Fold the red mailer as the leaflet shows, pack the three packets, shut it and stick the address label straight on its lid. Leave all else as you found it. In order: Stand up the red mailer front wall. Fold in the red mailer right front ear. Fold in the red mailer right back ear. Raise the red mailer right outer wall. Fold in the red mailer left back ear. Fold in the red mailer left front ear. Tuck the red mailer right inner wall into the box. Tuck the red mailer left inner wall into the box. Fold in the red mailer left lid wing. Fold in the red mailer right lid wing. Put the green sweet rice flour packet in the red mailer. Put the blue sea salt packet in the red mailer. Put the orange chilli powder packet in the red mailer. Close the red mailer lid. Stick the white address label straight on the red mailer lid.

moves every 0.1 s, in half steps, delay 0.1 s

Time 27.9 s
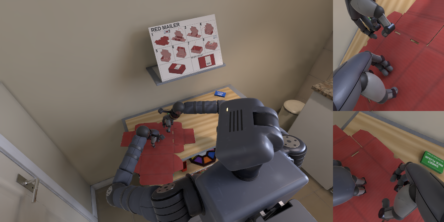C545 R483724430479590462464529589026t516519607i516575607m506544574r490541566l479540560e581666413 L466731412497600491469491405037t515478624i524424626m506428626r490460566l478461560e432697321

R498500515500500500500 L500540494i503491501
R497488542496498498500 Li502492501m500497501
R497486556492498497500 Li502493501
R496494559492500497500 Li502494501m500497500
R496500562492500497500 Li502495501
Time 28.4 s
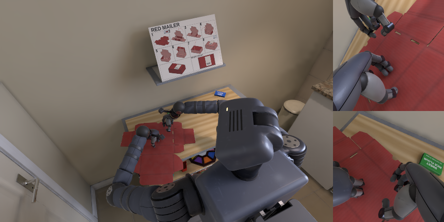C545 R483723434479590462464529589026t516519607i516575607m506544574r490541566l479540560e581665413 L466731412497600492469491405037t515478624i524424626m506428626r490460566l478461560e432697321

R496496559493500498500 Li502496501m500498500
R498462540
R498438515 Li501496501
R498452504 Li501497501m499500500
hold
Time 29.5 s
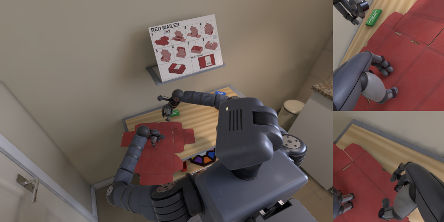C545 R483713444480588458464533587026t516519607i516575607m506544574r490541566l479540560e576660413 L467732413497600492469491405035t515478624i524427625m506428626r490460566l478461560e433697321

hold
Li501501501
hold
Li501501501
R497510508503500500500 Li501502501m499500500
R493530528514500504500
R492552545524500509500
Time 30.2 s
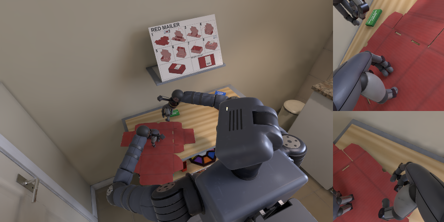C545 R482714445480589459464533587026t516519607i516575607m506544574r490541566l479540560e576660413 L467732413497600492469491405034t515478624i524427626m507429625r490460566l478461560e433697321

R490562549526500512500 Li500503501
R492566542525502510500
R491572526
R494570511504500502500
R496544504 Li501503500
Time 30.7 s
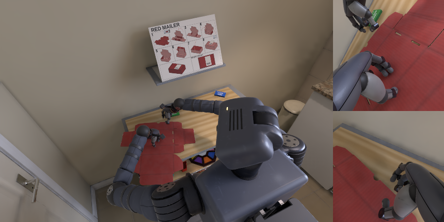C545 R481729456473593476463513592026t516519607i516575607m506544574r490541566l479540560e575668411 L467732413497600492469491405034t515478624i524428626m506429625r490460566l478461560e433697321

hold
hold
R499502501
Li500503500
hold
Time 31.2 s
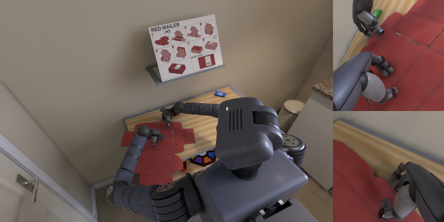C545 R481735456473593476463512592026t516519607i516575607m506544574r490541566l479540560e574671410 L467732413497600492469491405034t515478624i524428626m506429625r490460566l478461560e433697321

Li500504500
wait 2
R499514501
R499524499
R498522491
R497512484 Li500505500
R497512476
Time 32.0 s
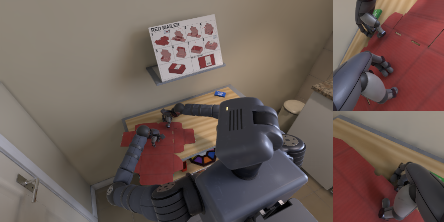C545 R481737455472593477463512592026t516519606i516576607m506544574r490541566l479540560e574672410 L467732413497600492469491405034t515478624i524428625m506429625r490460566l478461560e433697321

R499512474i500499501
R497512481i500499501
R497512487t500503499i500494500m500500499r500500499l500500499
R495506488t500507499i501490499m500500497r500500497l500500497
R496502490t501509498i502487498 Lm501499500
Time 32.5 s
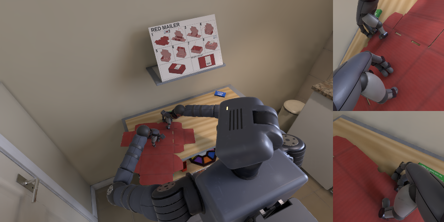C545 R481737452472593478463511592027t516520606i516581607m506544574r490541566l479540559e576672410 L467732413497600492469491405033t515478624i524429625m506430625r490460566l478461560e433697321

R495498491m500500497r500500497l501500497
R494494490i502487497m500500497r500500497l501501498
R492492488496498498500t500502500m500500497r500500497l501501498
R492490488493498498500t500501500m500500497r500500497l500500498
R492486488492500497500t499490502i500499501m500500505r500500502l499499502
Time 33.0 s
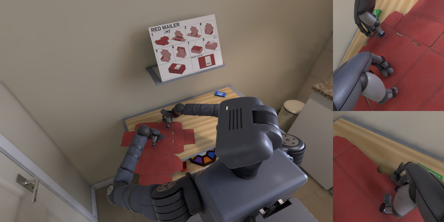C545 R481735452473593476463513592017t517528604i516577606m506544569r490541561l479540555e577671411 L467732413497600491469491405032t515478624i524431625m507430625r490460566l478461560e433697321

R494482487490500495500i500499502 Li501502501m500498501
R492478485488498495500 Li501501501
R491476487485498495500i501495500r500500502l500500502
R491474484483498493500i501493499r500500502
R491472481483498493500i501492499l501500502 Li500501501m499498501
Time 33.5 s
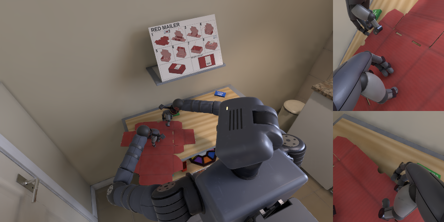C545 R481729450477591466465525590028t516519606i515581609m506544574r490540564l478539558e574668411 L467732413497600491469491405033t515478624i524431625m507429625r490460566l478461560e433697321

R491474478483498493500i501491498r500500502
R490478474485498495500i502489498 Li500500501
R492484470489498496500i502489497
R494490466i502489498
R495498461i501491498 Li501499500
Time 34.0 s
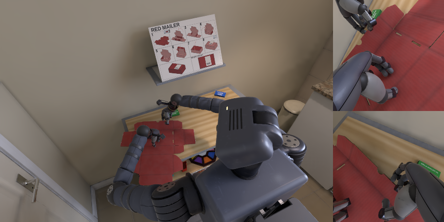C545 R481722445480588456466536587026t516518607i516575607m506544574r490540566l479539559e572664411 L467732413497600491469491405033t515478624i524430625m506429625r490460566l478461560e433697321

R497504457i501494499
R497508452500498500500 Li501499501
R497510452504500502500i500498501 Lm500499501
R496514453508500503500i500500501
R496518456511498504500e523514501
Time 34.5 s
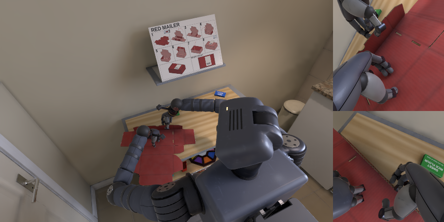C545 R481723434480589459465533588024t516518607i517571606m506544574r490540566l479539559e577664412 L467732413497600491469491405034t515478624i524430625m506428625r490460566l478461560e433697321

R497520463511498504500i500501501
R497518473505500503500i499501501
R496504501i499501501 Lm500500501
R495490531495498497500i500501501
R496486549492498497500
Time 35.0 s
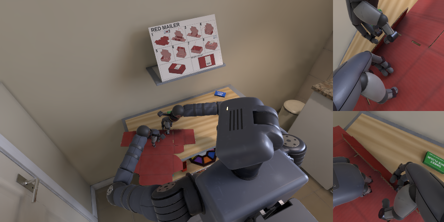C545 R481725430477591464464527589025t516518607i517573607m506544574r490540566l479539559e580666413 L467732413497600491469491405034t515478624i524429625m506428625r490460566l478461560e433697321

R497492556492500497500i500502501
R496500559492500497500i500501500
R495498558493500498500 Lm501501500
R495466539
R496436517 Li500499501
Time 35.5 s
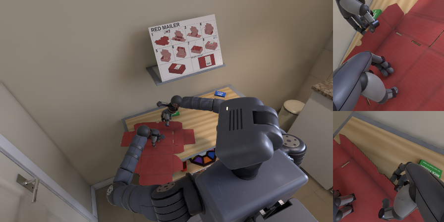C545 R481722444480588457464534587026t516518607i516575608m506544574r490540566l479539559e574664412 L467732413497600492469491405033t515478624i524430625m507429625r490460566l478461560e433697321

R498446504501500499500
Li500498501
L495538488m499500500
hold
Li501499501
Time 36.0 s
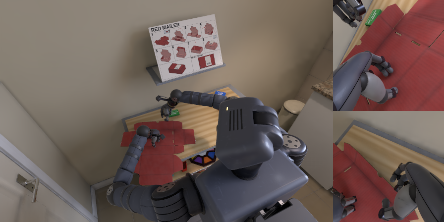C545 R481713444480589458464533587026t516518607i516575608m506544574r490540566l479539559e574659412 L467732413497600491469491405033t515478624i523429625m507430625r490460566l478461560e433697321

hold
hold
R496504504
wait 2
Lm500499500
hold
R510488505506496500500 L495526488
R531460505517490504500 L495504488
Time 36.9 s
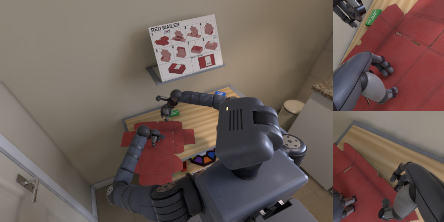C545 R481713444480589458464533587026t516518607i516575608m506544574r490540566l479539559e574659412 L467732413497600491469491405034t515478624i524429625m506429625r490460566l478461560e433697321

R558444505529480509500 L496472490
R582446502540472512500 L500438494
R596454500547468514500 L503418513499498501500i499502499
R602458501550468514500 L506430534499492501500
R599462500549466513500 L506456564497486500500
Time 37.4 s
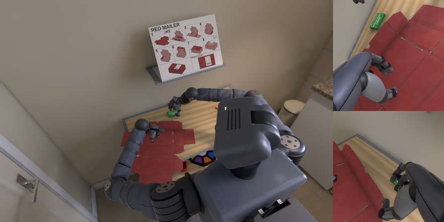C545 R500700446477596486444499583026t516518607i516575608m506544574r490540566l479539559e600654416 L466719413496599487470487405034t515478624i524429626m506429625r490460566l478461560e431693325

R598464502549466513500 L506484588496480501500
R598464502549466513500 L508498602496478501500
R599462500547466514500 L509502607499478501500
R578470501536474511500 L509502607499476501500
R540488500518488505500 L509502607499476501500
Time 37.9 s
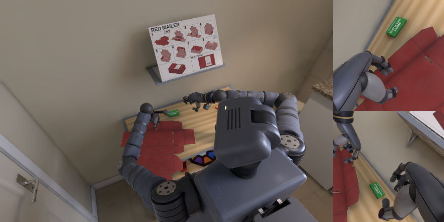C545 R525689448465591521426459553026t516518607i516575608m506544574r490540566l479539559e636654407 L469716438499599483488483402033t515478624i524429625m506429625r490460566l478461560e442686346

R506500500 L506502585501482501500
L499504544501490501500
hold
hold
hold
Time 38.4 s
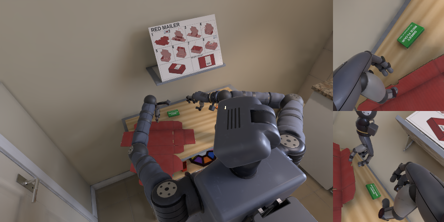C545 R527689448463590524424456549026t516518607i516575608m506544574r490540566l479539559e641654404 L470716451500598482499482402034t515478624i524429625m506429625r490460566l478461560e454679359

hold
R501500501
R503500500 L500504503
hold
R501498499
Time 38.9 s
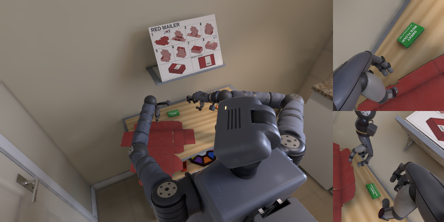C545 R528688448463590524425456549026t516518607i516575608m506544574r490540566l479539559e642653404 L470716452500598482499482402034t515478624i524429625m506429625r490460566l478461560e454679359

hold
hold
L499526487
L500552476
L498562470
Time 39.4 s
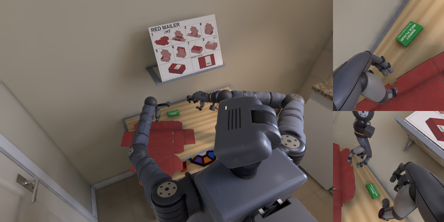C545 R528688448463590524425456549026t516518607i516575608m506544574r490540566l479539559e642653404 L470720450500598482499482402034t515478624i524429625m506429625r490460566l478461560e454680358

L497552473
L501532483
L502512493
hold
hold
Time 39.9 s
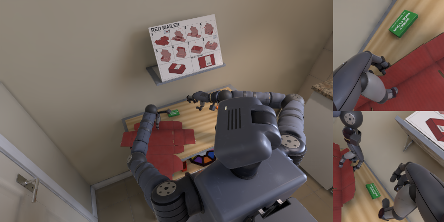C545 R528688448463590524425456549026t516518607i516575608m506544574r490540566l479539559e642653404 L470728446500599483499483401034t515478624i524429625m506429625r490460566l478461560e452687353

Lt500496500i500504500m500504500
Li500505500m500505500
Lt500496500i500505500m500505500
Lt500496500i500505500m500505500
Lt500496500i500505500m500505500
Lt500496500i500505500m500505500
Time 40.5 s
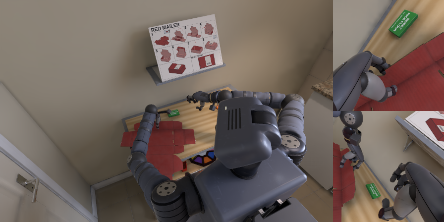C545 R528688448463590524425456549026t516518607i516575608m506544574r490540566l479539559e642653404 L470728446499599483499483401023t515473624i524435625m506435625r490460566l478461560e452687353

Lt500496500i500505500m500505500
Lt500496500i500505500m500505500
Lt500496500i500505500m500505500
Lt500496500i500505500m500505500
Lt500496500i500501500m500501500
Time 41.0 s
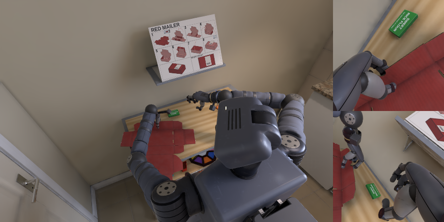C545 R528688448463590524425456549026t516518607i516575608m506544574r490540566l479539559e642653404 L470728446499599483499483401009t515466624i524443626m506442626r490460566l478461560e452687353

Lt500496500i500500499m500499499
Lt500496500
Lt500496500m500499500
Lt500496500
Lt500494498i499503499m500502499
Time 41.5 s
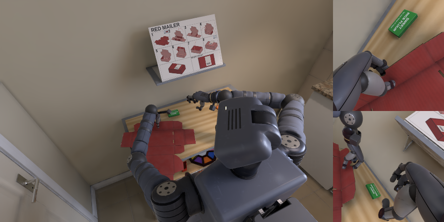C545 R528688448463590524425456549026t516518607i516575608m506544574r490540566l479539559e642653404 L470728446499599483499483401003t515461625i524443625m506442625r490460566l478461560e452687353

Lt502480491i498510496m499509495r500500498l501500498
Lt504468483i497516493m499515492r500500497
Lt505466480i496517492m499516491l501500497
Lt505466480m499515492r500500497
Li497517492l501500497
Lr500500497
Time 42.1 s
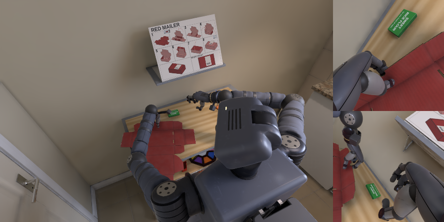C545 R528688448463590524425456549026t516518607i516575608m506544574r490540566l479539559e642653404 L470728445499598483499483402000t515457623i520445624m507445624r490459563l479461557e452687353

Lt504467481l500500498
Li494516493r500500497l500500498
hold
Lr500499497l500499498
hold
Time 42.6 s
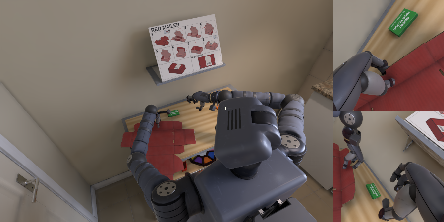C545 R528688448463590524425456549026t516518607i516575608m506544574r490540566l479539559e642653404 L470728445500598483499483402000t517457623i524446625m509445624r490459559l479461553e452687353

R499502499497500503500
R495502491491500505500 Li497517492r499499499l500499499
R491500484482502510500
R484498476473504518500
R481496469465506523500 Li492514493r500499499
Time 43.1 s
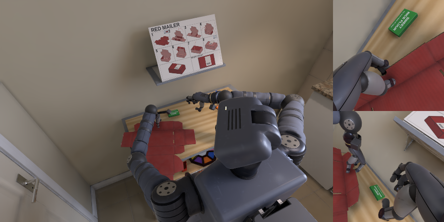C545 R526688446458589516428457554026t516518607i516575608m506544574r490540566l479539559e642654403 L469728446500598483499483402000t518458624i529447625m509446624r490458556l478459551e452687353

R477492462454506527500
R474486456444508533500e502526496
R473482452434508537500e502532493 Lt503467481i495516492l500499500e494498500
R475474453427510541500e502532493
R476462457418512543500e503530492
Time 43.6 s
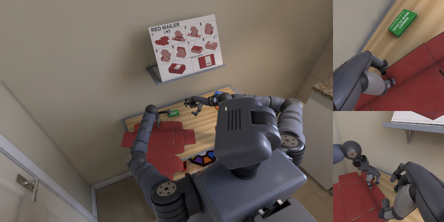C545 R519684433434572479443470577026t516518607i516575608m506544574r490540566l479539559e642660403 L470728445500598483499483402000t517458623i526446625m509446624r490457556l478458551e451687353

R481454461411512544500e504536489
R486448467404514548500e507536486
R493442480396514549500e508536485
R503440495389514550500e508538482
R514440509382512551500e508540479
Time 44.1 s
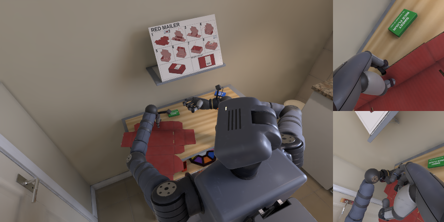C545 R514670424412512454456518588026t516518607i516575608m506544574r490540566l479539559e643668400 L470728445500598483499483402000t517458623i527446625m509446624r490457556l478458551e451687353

R523446523378510552500e509542476
R532456539376510553500e510542475
R541470549373510553500e510542472
R548484557372508555500
R555500559370506556500
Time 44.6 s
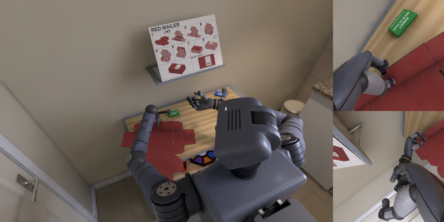C545 R522654433424435498439570537026t516518607i516575608m506544574r490540566l479539559e646678393 L470728445500598483499483402000t517458623i527446625m509446624r490457556l478458551e451687353

R557518559372506557500
R557536556375506557500
R557550549379504559500
R556558539383504558500
R554564527387506557500 Lt504467481m496515491
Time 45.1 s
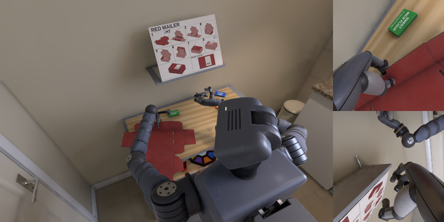C545 R539660451460451578409531473026t516518607i516575608m506544574r490540566l479539559e650687384 L470728445500598483499483402000t517458623i527446625m509446624r490457556l478458551e451687353

R549568516392508556500
R542568505398508553500e512524460
R537564497405508552500e511520461 Li493516492m501514492
R532560491411508550500e512516465
R528554486418508546500
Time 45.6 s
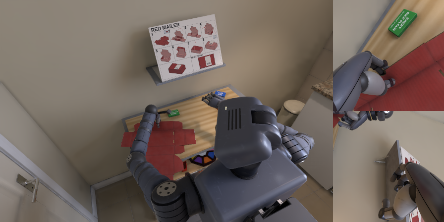C545 R553683454472531591413451490026t516518607i516575608m506544574r490540566l479539559e654692374 L470728445500598482499482402000t517457623i523445625m506445624r490457556l478458551e451687353

R524548482427508541500 Li497518491m498515492
R520540480435508536500
R515534478443508532500
R514526480450508528500 Lt502467481i491515492m501514492
R511520482459506523500
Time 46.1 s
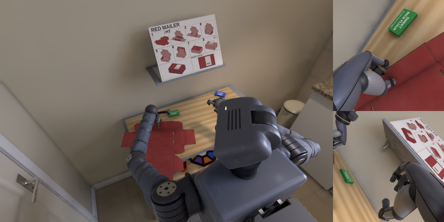C545 R558695448459567561436431534026t516518607i516575608m506544574r490540566l479539559e658694367 L470728445500598482499482402000t518458623i528447624m503446624r490457556l478458551e451687353

R507516486469504517500 Li494517492
R505512490477504510500 Lt503468482i501519492
R503506495485502508500
hold
Lt502468482i500518491
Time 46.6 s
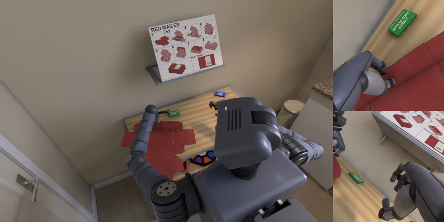C545 R559699444451574546447433551026t516518607i516575608m506544574r490540566l479539559e659694364 L470728445500598482499482402000t517458623i520446625m507446624r490457556l478458551e451687353

hold
hold
hold
Lt500468482i497517491
R500500500
R499500499 Li495515492
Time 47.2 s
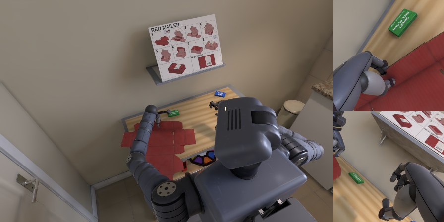C545 R559699444451574546446433551026t516518607i516575608m506544574r490540566l479539559e659694364 L470728445499598483499483402000t518458623i527446625m507446624r490457556l478458551e451687353

Li492513494
Li494515493
R500500500 Li498518491m498515491
hold
L500504497500506500500
L504504483497522500500
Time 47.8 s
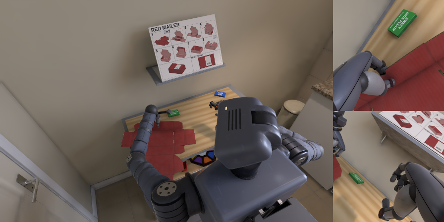C545 R559698444451574547447433551026t516518607i516575608m506544574r490540566l479539559e659694363 L470728445500598482499482402000t516457623i520446624m506446624r490457556l478458551e451687353

L509502468493536501500t501469483i499519491
L512504460493544501500
L514506456493546501500
L516506454491548502500t498469483i496518492m499512493
L513504457491548502500
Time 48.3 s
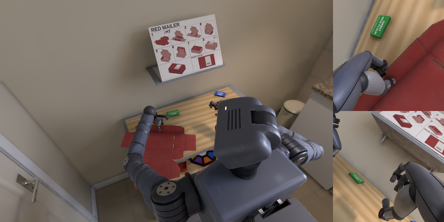C545 R559698444451574546446433551026t516518607i516575608m506544574r490540566l479539559e659694363 L472728437492598480466478409000t518458623i525445625m505448623r490457556l478458551e448688350

L512504460494548502500
L512504460496548501500t497468482i495517492m504509495
L513504457496546501500
L513504457497546503500
L514504458497548503500t496469483i496519491m499511494
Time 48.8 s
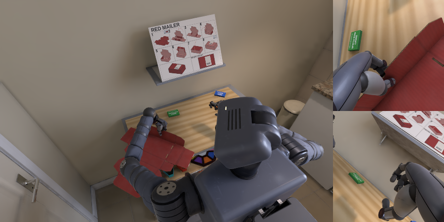C545 R559698444451574546446433551026t516518607i516575608m506544574r490540566l479539559e659694363 L475728428482597481435474429000t518457623i523444625m506448623r490457556l478458551e445688347

L512504460497548503500
L511502458497548503500
L511500458499548501500i493515493
L512500460497548500500
L512500460497546500500
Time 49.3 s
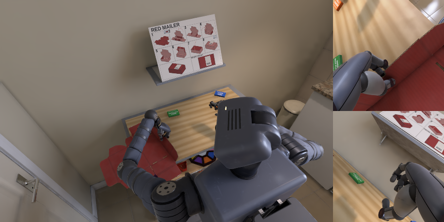C545 R559698444451574546446433551026t516518607i516575608m506544574r490540566l479539559e659694363 L478728416473596491410471466000t517458623i525445625m504447624r490457556l478458551e442689344

L512502460499546501500t497469483i495519491m501512493
L512502460500546500500
L512500460500546500500
L511500461500546500500t495468482i491515492m500511493
L511502464497546500500
